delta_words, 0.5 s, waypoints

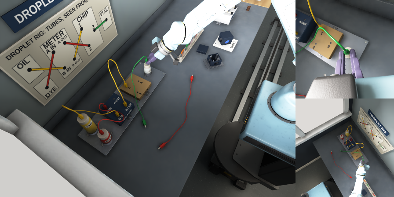R -32 597 564, -70 71 -7, -10 0 100, 12. Camera 1545, -5 85 52, 100 6 0

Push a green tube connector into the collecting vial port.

R down 5 tipright 1 close 12
